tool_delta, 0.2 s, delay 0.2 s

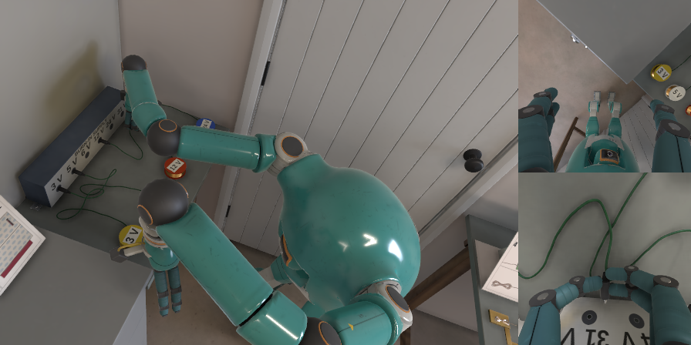R -217 955 962, 1 100 1, -13 1 -99, 4, tips 0 -11 128, 12 9 129, -12 11 130. L -40 713 330, 0 100 0, -39 0 92, 126, tips 0 75 145, 12 -74 147, -12 -74 147. Base. Camera 986, 16 75 65, 98 -21 0

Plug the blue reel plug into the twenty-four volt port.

R480548497499501509496t500512492i500490495m500488494 B500500500
